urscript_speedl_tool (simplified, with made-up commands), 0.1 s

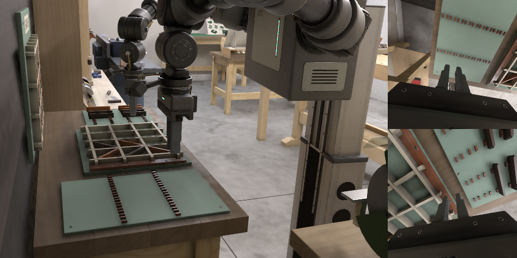R -200 382 1388, 0 100 -1, -7 1 100, 18. L -33 301 825, 0 100 0, -33 0 95, 15. Camera 437, 1 30 95, 100 -4 0

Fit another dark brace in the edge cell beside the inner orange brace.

right: speedl(in_tool([-0.010, 0.229, 0.004, 0.03, 0.01, -0.52]), a=5)
right: rq_move(214)
left: speedl(in_tool([0.000, 0.000, 0.000, 0.00, 0.00, 0.00]), a=5)
left: rq_move(220)
